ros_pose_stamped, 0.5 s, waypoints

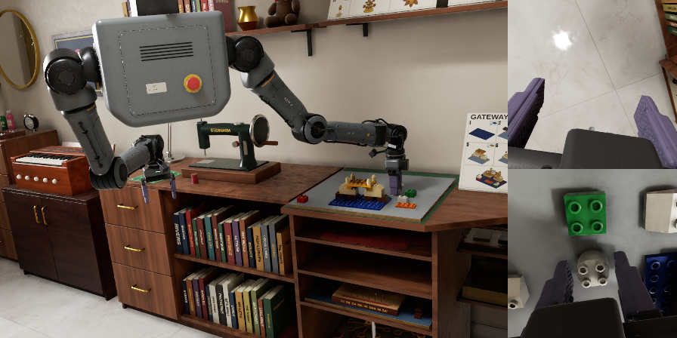R 104 -816 793, 0 0 -100, -64 77 0, 44. L 463 -11 829, 0 0 -100, 0 -100 0, 94. Base. Camera -1371 257 1367, 91 -33 -25, -36 -93 -9
right_pose: {position: {x: 0.1036, y: -0.8157, z: 0.7934}, orientation: {x: -0.339, y: 0.941, z: -0.001, w: 0.002}}
right_gripper: {position: 0.0441}
left_pose: {position: {x: 0.4632, y: -0.0113, z: 0.8293}, orientation: {x: 1.000, y: 0.000, z: 0.000, w: 0.000}}
left_gripper: {position: 0.0940}
base: {forward: 0.0000, left: 0.0000, turn_left: 0.000}

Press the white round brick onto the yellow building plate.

right_pose: {position: {x: 0.1030, y: -0.8160, z: 0.7933}, orientation: {x: -0.338, y: 0.941, z: -0.002, w: 0.002}}
right_gripper: {position: 0.0041}
left_pose: {position: {x: 0.4631, y: -0.0112, z: 0.8296}, orientation: {x: 1.000, y: 0.000, z: 0.000, w: 0.000}}
base: {forward: 0.0001, left: -0.0004, turn_left: 0.000}
